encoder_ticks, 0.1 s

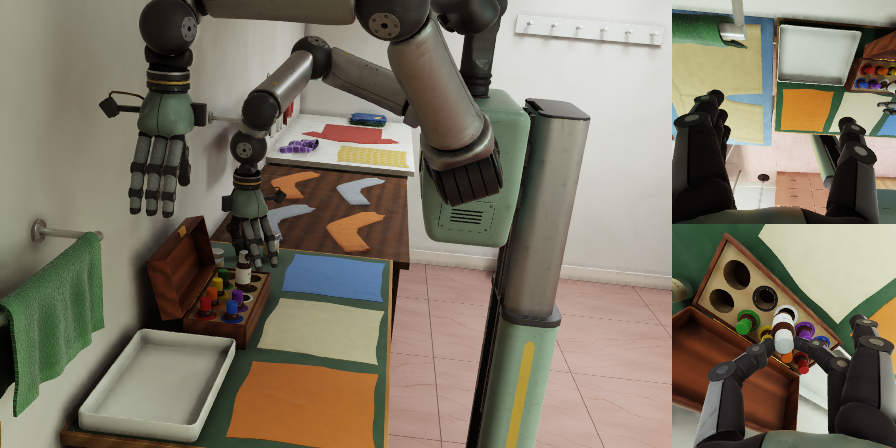R joints 109 11 -112 99 -69 16 42, 494 -8 161, 0 1 -100, -72 70 0, 17, tips 0 -18 144, 23 79 145, 0 17 146, -23 89 140. L joints -24 146 22 84 -80 51 -158, 521 425 423, 0 0 -100, 0 -100 0, 126, tips 0 76 145, 23 -74 147, 0 -74 147, -23 -74 147. Torso joints 740. Base. Camera 207 1389 733, 6 -94 -33, -99 -9 8
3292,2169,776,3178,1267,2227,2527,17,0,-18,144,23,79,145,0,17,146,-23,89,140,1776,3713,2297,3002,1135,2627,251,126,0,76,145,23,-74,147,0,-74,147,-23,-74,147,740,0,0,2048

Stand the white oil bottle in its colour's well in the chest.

3277,2157,769,3166,1278,2214,2529,2,0,-7,140,23,79,145,0,0,139,-23,89,140,1775,3713,2298,3002,1135,2627,252,126,0,76,145,23,-74,147,0,-74,147,-23,-74,147,740,0,0,2048
